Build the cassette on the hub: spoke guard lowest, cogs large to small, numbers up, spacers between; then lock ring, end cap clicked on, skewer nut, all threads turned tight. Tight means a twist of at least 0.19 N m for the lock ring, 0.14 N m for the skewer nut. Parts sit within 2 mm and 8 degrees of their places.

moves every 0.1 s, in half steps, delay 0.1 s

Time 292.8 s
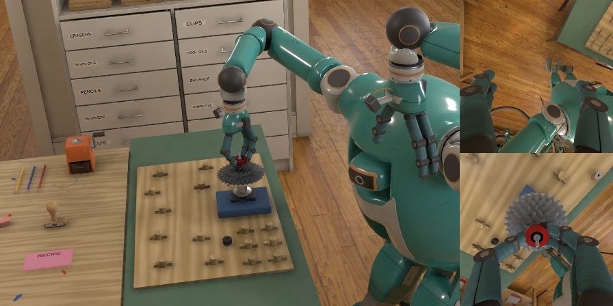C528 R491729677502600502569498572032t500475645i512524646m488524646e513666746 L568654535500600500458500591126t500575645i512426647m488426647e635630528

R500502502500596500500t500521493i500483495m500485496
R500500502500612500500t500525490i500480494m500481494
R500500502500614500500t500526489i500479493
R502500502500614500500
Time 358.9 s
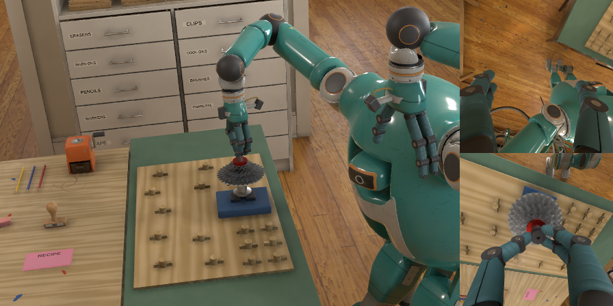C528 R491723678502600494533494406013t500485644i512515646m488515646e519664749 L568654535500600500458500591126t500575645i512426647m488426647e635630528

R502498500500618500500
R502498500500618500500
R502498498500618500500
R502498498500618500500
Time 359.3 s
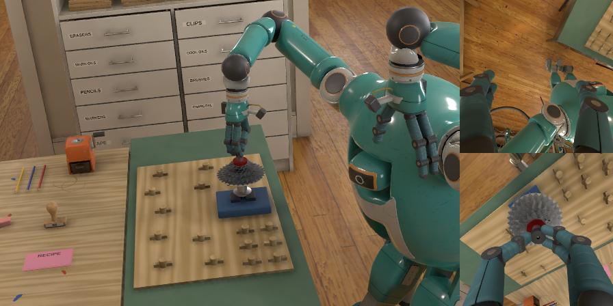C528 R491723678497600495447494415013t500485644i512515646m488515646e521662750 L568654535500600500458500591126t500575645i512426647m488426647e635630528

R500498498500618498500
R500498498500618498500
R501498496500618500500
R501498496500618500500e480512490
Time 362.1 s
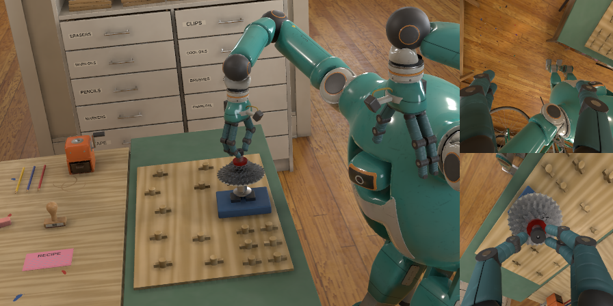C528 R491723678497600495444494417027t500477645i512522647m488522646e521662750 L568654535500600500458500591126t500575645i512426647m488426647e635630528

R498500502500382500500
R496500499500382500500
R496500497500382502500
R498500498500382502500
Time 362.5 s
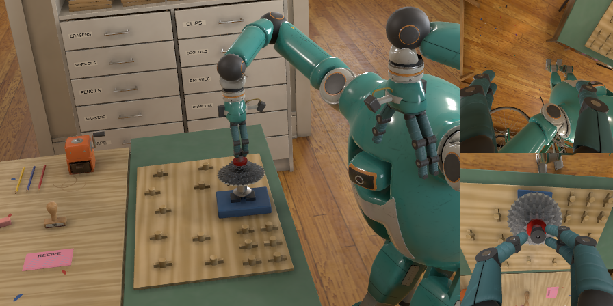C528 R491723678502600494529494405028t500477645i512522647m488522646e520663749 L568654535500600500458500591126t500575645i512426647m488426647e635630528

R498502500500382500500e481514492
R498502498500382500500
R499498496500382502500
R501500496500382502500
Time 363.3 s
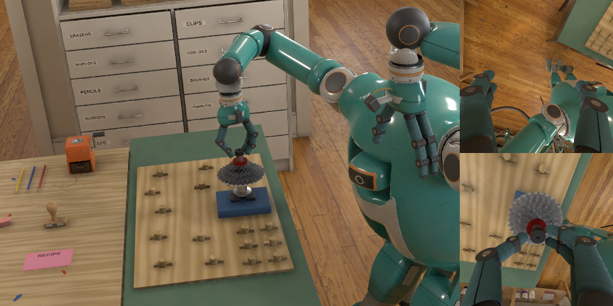C528 R490723677505600503586494550027t500477645i512522647m488522646e511670746 L568654535500600500458500591126t500575645i512426647m488426647e635630528

R502500498500428502500
R500500500500460500500t500504500i500495500
R500500500500484500500t500504500i500499500m500495500
Rt500504500i500501500m500495500
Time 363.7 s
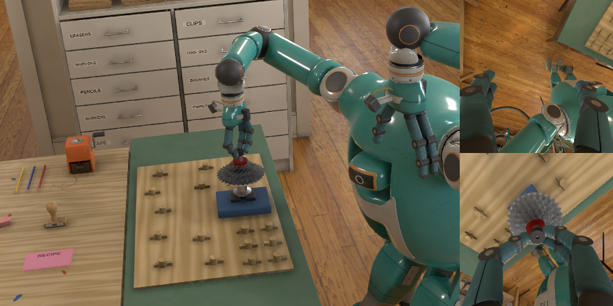C528 R491723677503600505554494584019t500481645i512518647m488517646e510671745 L568654535500600500458500591126t500575645i512426647m488426647e635630528

Rt500504500
R500500500t500505498i500494498m500496498
R500500502500532500500t500514494i500486496m500488495
R498500502500580500500t500523488i500480492m500481491
R498500502500610498500t500521489i500483493m500483492
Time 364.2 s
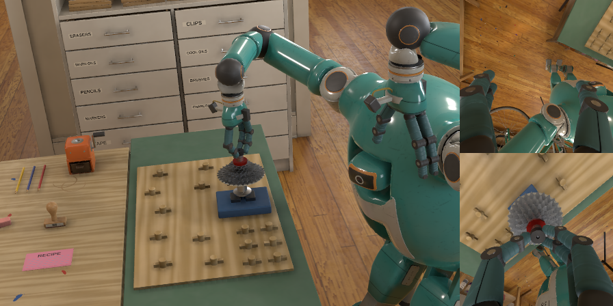C528 R491723677503600505561494579015t500484645i512517646m488515646e510671745 L568654535500600500458500591126t500575645i512426647m488426647e635630528

R497500504500616498500t500518492i500486495m500485494
R499498504500618500500t500520490i500484494m500483493
R499498504500618500500t500523489i500482493m500481492
R501500504500618498500t500524488i500481492m500480491
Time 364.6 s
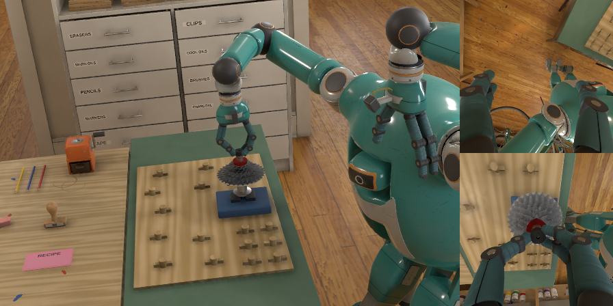C528 R490723677506600500600494505013t500485645i512516646m488514646e513669747 L568654535500600500458500591126t500575645i512426647m488426647e635630528

R501498504500618498500
R501498504500616500500
R504498503500616500500
R504498503500618498500
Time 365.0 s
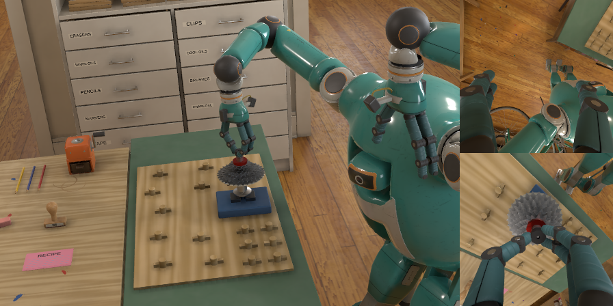C528 R490723678504600495566494425013t500485644i512516646m488514646e518665749 L568654535500600500458500591126t500575645i512426647m488426647e635630528

R504498503500618498500
R504498501500618500500
R504498499500618500500
R502498498500618498500
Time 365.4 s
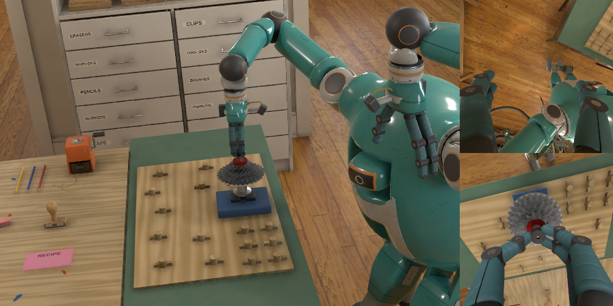C528 R491723678499600494482494402012t500485644i512516646m488514646e521662750 L568654535500600500458500591126t500575645i512426647m488426647e635630528

R502498498500618498500
R502498498500618500500
R503498496500618500500
R501498496498618500500
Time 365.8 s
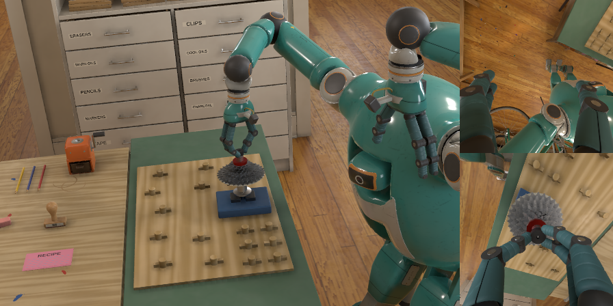C528 R491724678495600498412494453013t500485644i512516646m488514646e519663749 L568654535500600500458500591126t500575645i512426647m488426647e635630528

R501498496498618500500
R499498496500618498500e478514489
R499498496500618498500
R498498498500618500500
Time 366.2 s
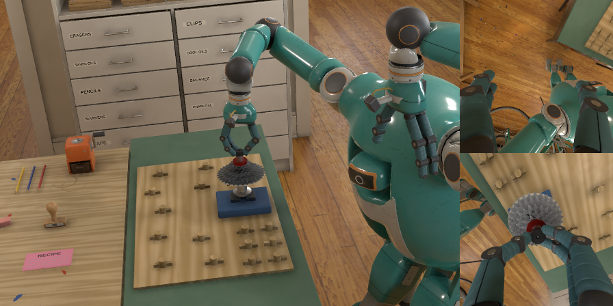C528 R492724677495600502408494540013t500485644i512516646m488514646e515666747 L568654535500600500458500591126t500575645i512426647m488426647e635630528

R496498497500618500500t500522489m500481492
R496498497500600498500t500511496i500491497m500491497
R498498500500572500500t500500499i500501500m500501500
R498500500500542500500t500499500i500502500m500501500
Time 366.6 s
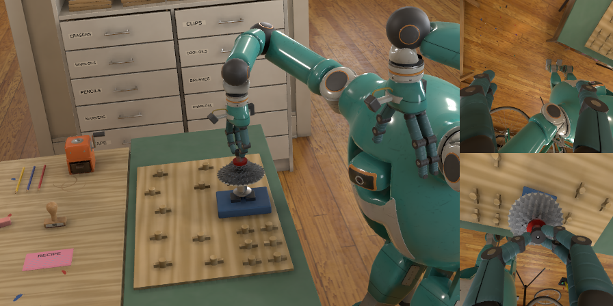C528 R491723677498600505468494595013t500485645i512516646m488514646e511669745 L568654535500600500458500591126t500575645i512426647m488426647e635630528

R500500500500516500500t500498500i500503500m500503500
Rt500497500i500504500m500503500
R500500500500500500500t500495500i500505500m500505500
Rt500495500i500504500m500505500
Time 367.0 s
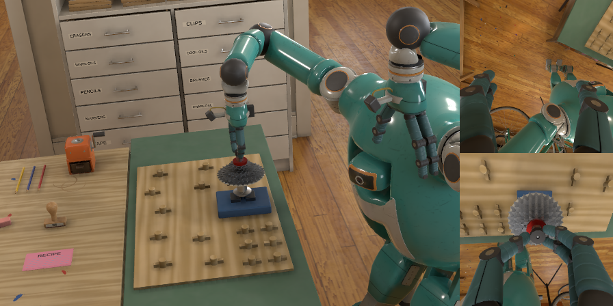C528 R491723677499600506487494599019t500482645i512519646m488517646e511669745 L568654535500600500458500591126t500575645i512426647m488426647e635630528

R500500500500482500500i500502500
R502500500500436500500
R504500501500398500500
R504500503500384502500
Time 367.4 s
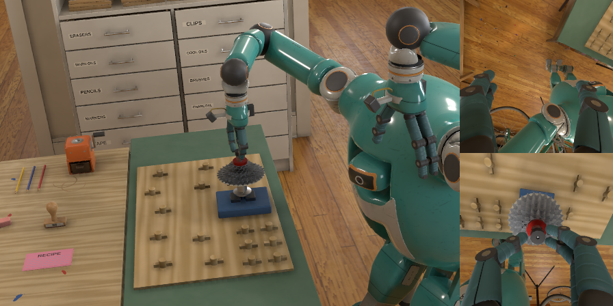C528 R491723677498600505466494594028t500477645i512522646m488522647e511669745 L568654535500600500458500591126t500575645i512426647m488426647e635630528

R501500504500382502500
R501500504500382500500
R500500502500382500500
R500498502500382502500
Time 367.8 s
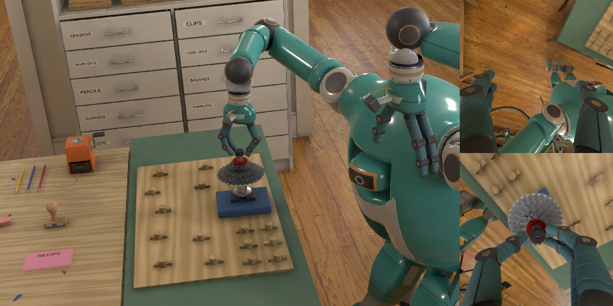C528 R492723677494600502405494532028t500477645i512522646m488522647e515666748 L568654535500600500458500591126t500575645i512426647m488426647e635630528

R499500504500382500500
R499500504500382500500
R497500504500384502500
R498500502500382502500
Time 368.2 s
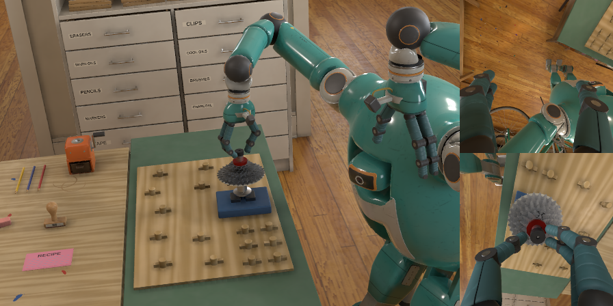C528 R491723678495600497416494446028t500477645i512522646m488522647e520663749 L568654535500600500458500591126t500575645i512426647m488426647e635630528

R498500502500382500500
R496500501500382500500
R496500499500382500500
R496500499500382502500
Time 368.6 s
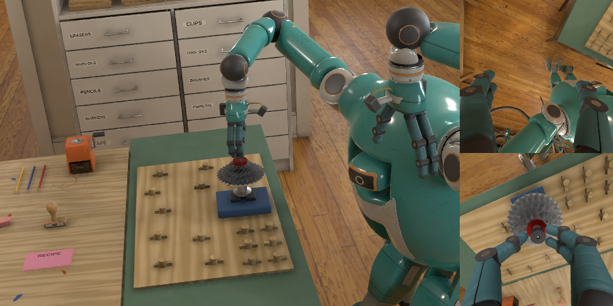C528 R491723678500600494490494401028t500477645i512522646m488522647e521662750 L568654535500600500458500591126t500575645i512426647m488426647e635630528

R496500499500382502500
R498500498500382500500
R498500498502382500500e476516489
R499500496500382502500
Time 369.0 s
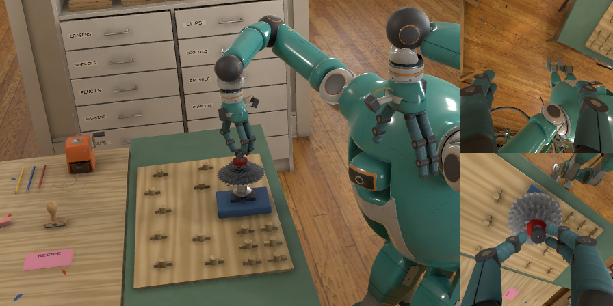C528 R490723678505600496572494430028t500477645i512522646m488522647e517666749 L568654535500600500458500591126t500575645i512426647m488426647e635630528

R499500496500384502500
R500502498500384500500
R503500496500382500500
R503500496500382502500
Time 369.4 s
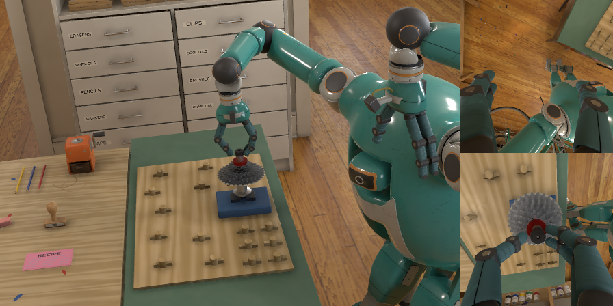C528 R490723677506600501599494512028t500477645i512522646m488522647e513669746 L568654535500600500458500591126t500575645i512426647m488426647e635630528

R502500498500394502500t500506500i500494500m500495500
R502500498500420500500t500510500i500490500
R502500498500448500500t500504500i500495500m500495500
R500500500500476500500t500504500m500495500
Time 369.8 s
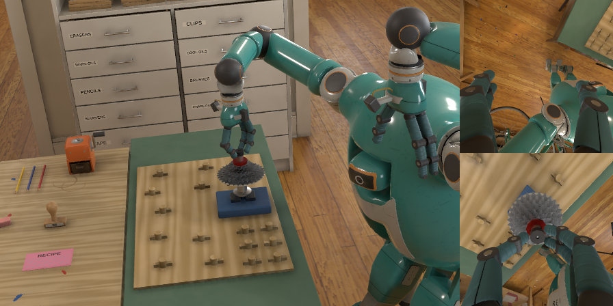C528 R491723677504600505562494578020t500481645i512518647m488519647e510671745 L568654535500600500458500591126t500575645i512426647m488426647e635630528

Rt500499500i500501499m500495500
Rt500503499i500497499m500498499
Rt500513495i500489497m500492497
R500500500500520500500t500520491i500484494m500487494
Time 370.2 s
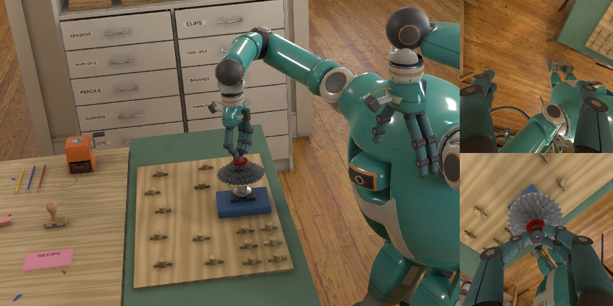C528 R491723677503600505554494584017t500483645i512517646m488516647e510672745 L568654535500600500458500591126t500575645i512426647m488426647e635630528

R498500500500564500500t500518492
R498500502500602500500t500518492m500487495
R499500504500616500500i500486495
R499500504500618498500t500520491i500484494m500485494
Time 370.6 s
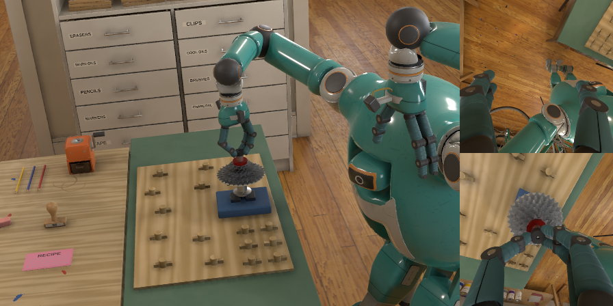C528 R490723677505600502590494544013t500485645i512515646m488515646e511671745 L568654535500600500458500591126t500575645i512426647m488426647e635630528

R499500504500618498500t500522489i500482493m500483493
R499500504500618500500t500524487i500480491m500482492
R501500504500618500500
R502498502500616498500t500524488
